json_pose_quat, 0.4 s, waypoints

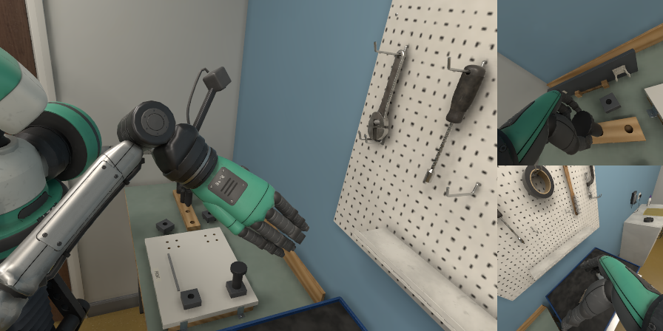R 535 -108 575, 34 66 -67, 82 -56 -13, 96, tips 15 -12 123, 21 106 124, 4 106 125, -13 107 122, -28 104 102. L 235 689 115, 1 -1 -100, -68 -73 0, 31, tips 15 -15 124, 15 -77 125, 7 -45 62, -10 -41 57, -22 -41 52. Base. Camera 510 -544 852, -3 90 -44, 99 8 11
{"right": {"position": [0.535, -0.108, 0.575], "rotation": [0.239, -0.820, -0.404, -0.327], "gripper": 0.096, "thumb": [0.015, -0.012, 0.123], "index": [0.021, 0.106, 0.124], "middle": [0.004, 0.106, 0.125], "ring": [-0.013, 0.107, 0.122], "little": [-0.028, 0.104, 0.102]}, "left": {"position": [0.235, 0.689, 0.115], "rotation": [0.001, 0.930, -0.367, 0.006], "gripper": 0.031, "thumb": [0.015, -0.015, 0.124], "index": [0.015, -0.077, 0.125], "middle": [0.007, -0.045, 0.062], "ring": [-0.010, -0.041, 0.057], "little": [-0.022, -0.041, 0.052]}, "base": [0.000, 0.000, 0.000]}

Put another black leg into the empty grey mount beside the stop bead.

{"right": {"position": [0.535, -0.109, 0.575]}, "left": {"position": [0.259, 0.597, 0.122], "rotation": [0.005, 0.928, -0.371, 0.004], "gripper": 0.016, "thumb": [0.017, -0.036, 0.120], "index": [0.017, -0.056, 0.121], "ring": [-0.010, -0.044, 0.056], "little": [-0.021, -0.041, 0.051]}}
